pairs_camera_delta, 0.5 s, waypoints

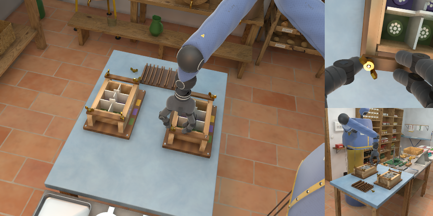R 59 73 1277, -8 66 75, 99 15 -2, 45, tips 0 -35 177, 15 33 178, -15 33 178. Base. Camera 1108, 9 -66 -75

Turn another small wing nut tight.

position x=+39 y=+4 z=+1 rotation rx=+0.8 ry=-6.7 rz=-7.2 grip=+1 thumb thumb_x=+0 thumb_y=+0 thumb_z=+0 index index_x=+0 index_y=+0 index_z=+0 middle middle_x=+0 middle_y=+0 middle_z=+0 | base forward=+0 left=+0 turn_left=+0.0
